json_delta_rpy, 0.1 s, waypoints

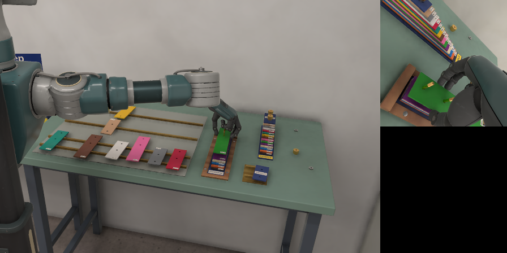R 421 -605 50, -7 0 -100, -19 -98 2, 42, tips 15 17 124, 24 74 125, 6 74 125, -9 40 63, -21 39 57. Base. Camera -862 -474 768, 88 0 -48, 2 -100 4

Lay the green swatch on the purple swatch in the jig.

{"arm": {"position": {"x": 0.0, "y": 0.0, "z": -16.0}, "rotation": {"roll": -0.2, "pitch": -0.2, "yaw": 0.0}, "grip": 0.29, "thumb": {"thumb_x": -0.4, "thumb_y": 3.4, "thumb_z": 0.3}, "index": {"index_x": -0.2, "index_y": -2.3, "index_z": -0.4}, "middle": {"middle_x": 0.0, "middle_y": -1.2, "middle_z": -0.2}, "ring": {"ring_x": -0.1, "ring_y": 0.1, "ring_z": -0.1}, "little": {"little_x": 0.3, "little_y": 0.0, "little_z": -0.1}}, "base": {"forward": -0.1, "left": -0.9, "turn_left": 0.0}}
